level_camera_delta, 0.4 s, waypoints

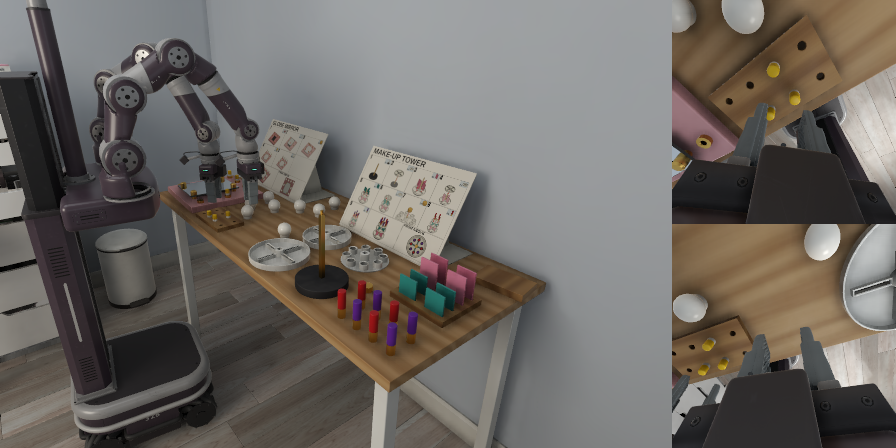R -270 471 1294, 0 100 0, 50 0 -86, 36. L -413 501 1387, 0 100 0, -13 0 -99, 36. Base. Camera 600, 0 40 92, 100 -1 0

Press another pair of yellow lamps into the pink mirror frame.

R500500500500500500500 L498529483499508500500 B500500500
